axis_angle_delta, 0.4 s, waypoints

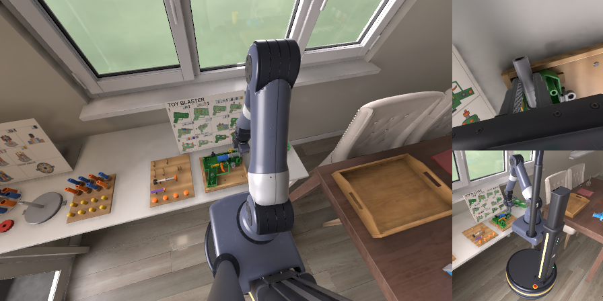R 414 -37 802, 0 1 -100, -100 -1 0, 21. Base. Head -13 58. Camera 8 138 1519, 52 -12 -85, -23 -97 0

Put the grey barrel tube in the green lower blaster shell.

position: 0.0 0.0 -0.8; rotation: 0.10 -1.00 -0.01 0.1; gripper: 1.1
base: 0.0 0.0 0.0
